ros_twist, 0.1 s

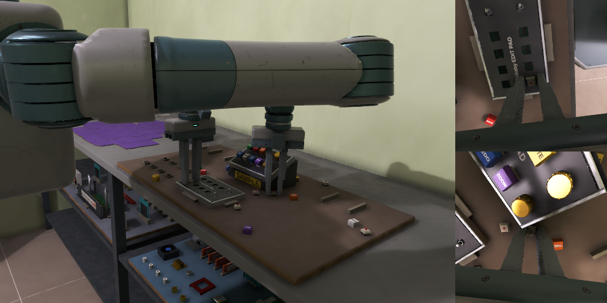R 615 -105 34, 0 0 -100, 76 -65 0, 18. L 462 61 45, 0 0 -100, -100 0 0, 23. Base. Camera -46 -742 397, 60 75 -28, 79 -61 3

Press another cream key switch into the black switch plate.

right_twist: {linear: {x: 0.000, y: 0.000, z: 0.000}, angular: {x: 0.00, y: 0.00, z: 0.00}}
right_gripper: {position: 0.018}
left_twist: {linear: {x: 0.000, y: -0.005, z: 0.001}, angular: {x: 0.00, y: 0.00, z: 0.00}}
left_gripper: {position: 0.030}
cmd_vel: {linear: {x: 0.000, y: 0.000}, angular: {z: 0.00}}
